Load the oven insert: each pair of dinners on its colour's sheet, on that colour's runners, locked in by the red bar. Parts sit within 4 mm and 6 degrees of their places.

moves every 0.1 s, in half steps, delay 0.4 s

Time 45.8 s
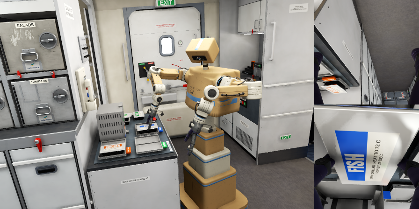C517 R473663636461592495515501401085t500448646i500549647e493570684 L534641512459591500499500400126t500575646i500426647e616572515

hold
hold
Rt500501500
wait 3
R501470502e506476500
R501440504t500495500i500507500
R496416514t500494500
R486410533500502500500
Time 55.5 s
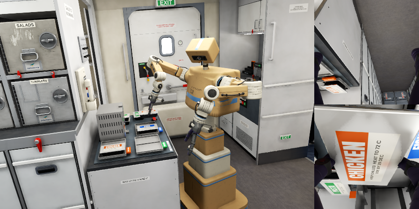C517 R476645669462593500502500400085t500448646i500550647e492551712 L534641512459591500499500400126t500575646i500426647e616572515

B517525529
B525537542
B530545551
B531547554
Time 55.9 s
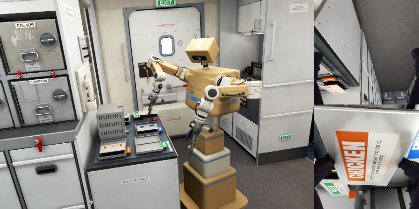C517 R476645668462593499503500400085t500448646i500550647e492551712 L535641511459591500500500400126t500575646i500426647e616572515

B531547554
B527541547
B521531536
R499496508 B512518520
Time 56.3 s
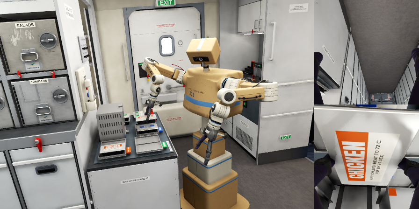C517 R472645634463593495515500401085t500448646i500550647e484551684 L550642485460591495512500401126t500575646i500426647e629572502

hold
hold
hold
hold
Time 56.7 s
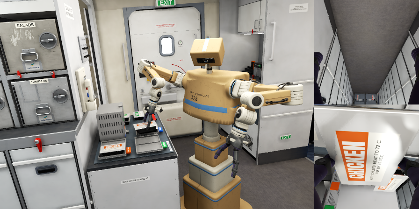C517 R473645601463593490527501404085t500448646i500550647e478551650 L569642463460591490524500403126t500575646i500426647e647572489

hold
hold
hold
hold
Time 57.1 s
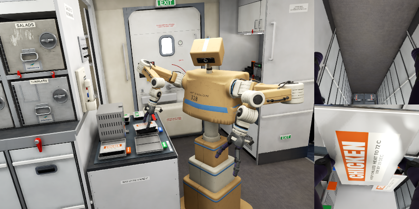C517 R473645601464593490527500404085t500448646i500550647e478551647 L569641463460591490525500403126t500575646i500426647e648572487

hold
hold
R484496487
R465496472500502500500
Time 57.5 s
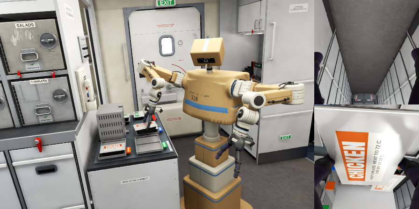C517 R473645600463593490527500404085t500448646i500550647e478551646 L569641463460591490525500403126t500575646i500426647e648572487

R442496457500504500500
R428494453498506501500
R415494459498506501500
R411494473498504501500e498514489
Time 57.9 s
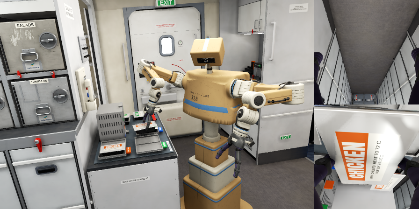C517 R471645598464593490527500404085t500448646i500550647e478551646 L569641463460591490525500403126t500575646i500426647e648572487

R406494488498504501500e496514493
R404494498498504501500e495518494
R402494505498504501500e491528492
R402496508498506501500e491536489
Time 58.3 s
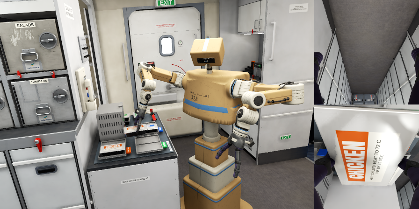C517 R455645589464593492523501403085t500448646i500550647e477555643 L569641463460591490525500403126t500575646i500426647e648572487

R406494507
R411494507498504501500
R429494506500504503500e504538465
R450496506e504538468
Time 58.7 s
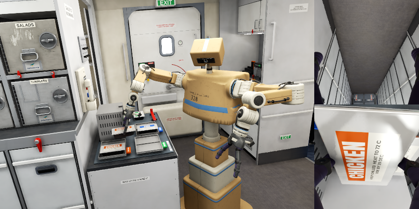C517 R435645589464593493520501402085t500448646i500550647e476559642 L569641463460591490525500403126t500575646i500426647e648572487

R477498507
R494496505498502501500
hold
hold
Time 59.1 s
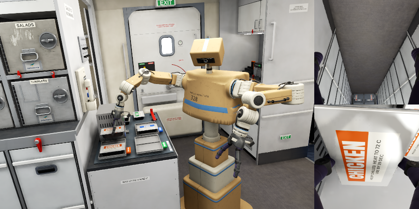C517 R418645590464593494517501401085t500448646i500550647e475566637 L569641463460591490525500403126t500575646i500426647e648572487

hold
hold
R507518505500500503500
R510542505
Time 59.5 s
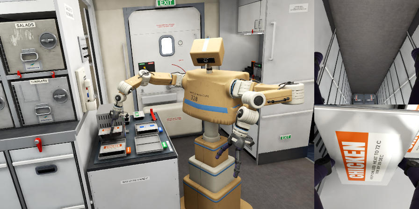C517 R415645590463593494516500401085t500448646i500550647e475568635 L569641463460591490525500403126t500575646i500426647e648572487

R511558507500500503500
R509560508500500503500
R509554508
R505544506
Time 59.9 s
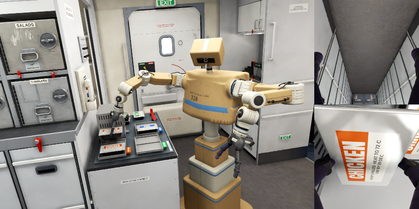C517 R416648590462592494516501401085t500448646i500550647e475569636 L569641463460591490525500403126t500575646i500426647e648572487

R503530503
R503518503t500509500i500486499
R503508503t500503500i500495500
Rt500499500i500501500
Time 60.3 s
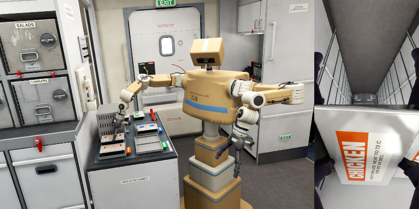C517 R417660590461592494516501401085t500448646i500550647e473576637 L569641463460591490525500403126t500575646i500426647e648572487

Rt500498500i500502500
Ri500502500
hold
hold
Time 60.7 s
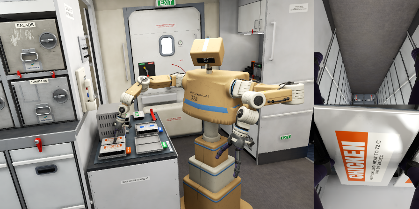C517 R417664590461592494516501401087t500447646i500550647e473579637 L569641463460591490525500403126t500575646i500426647e648572487

hold
R503474503
R504448505i500502500
R510424502i500501500
R521414503t500495500i500506500e508444506
R548430501t500494500i500507500
R575454502500500497500
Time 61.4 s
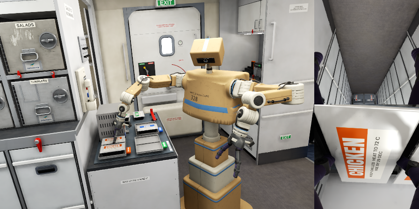C517 R417661590461592494516501401090t500445646i500552647e473578637 L569641463460591490525500403126t500575646i500426647e648572487

R592478506502500496500
R595494516502500496500
R587500537e495484534
R576500558499500496500e496474545
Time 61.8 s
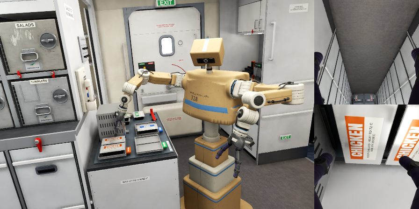C517 R424646590461592494516500401100t500441646i500558647e474567641 L569641463460591490525500403126t500575646i500426647e648572487

R562500576e496476556
R553502584e494486563
R536500569
R523500549e500492531
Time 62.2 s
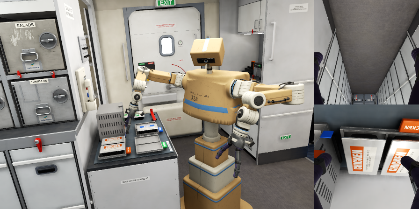C517 R443644594462592494517500401103t500440646i500559647e473562647 L569641463460591490525500403126t500575646i500426647e648572487

R512500526
hold
hold
hold
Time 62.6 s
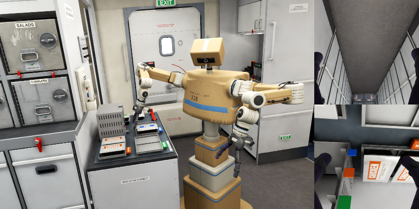C517 R452645609463593493517499401103t500440646i500559647e472558660 L569641463460591490525500403126t500575646i500426647e648572487

hold
R501498504 B498494495
B493483486
R499500508500500500500 B488470477
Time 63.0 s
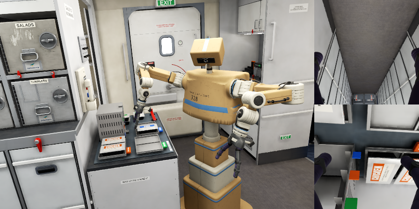C517 R453645610463593494517500401103t500440646i500559647e472557662 L569641463460591490525500403126t500575646i500426647e648572487

R498500513 B484460469
B480451461
B477447457
B477446457
B477447457
